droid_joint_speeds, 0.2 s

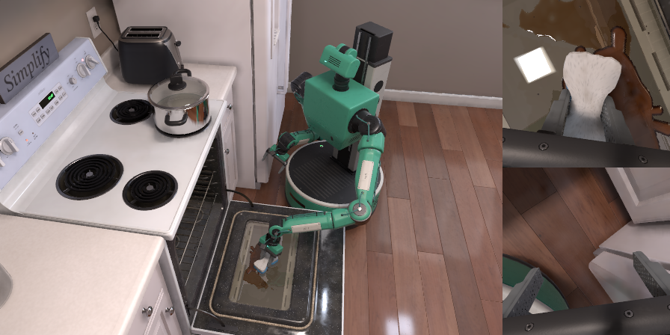R joints -22 -1 -23 138 -30 -103 -13, 323 -191 342, 30 -26 -92, 33 -87 35, 110. L joints 55 37 -73 75 49 -64 -128, 716 289 288, 34 6 -94, 18 -98 0, 37. Torso joints 198. Camera 1341 1152 1898, -40 -61 -68, -82 56 -3

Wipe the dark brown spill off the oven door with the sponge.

[0.00, 0.00, 0.00, 0.00, 0.00, 0.00, 0.00, 0.00, 0.02, -0.12, -0.01, -0.03, -0.05, -0.05, 0.08, 0.68, 0.000]
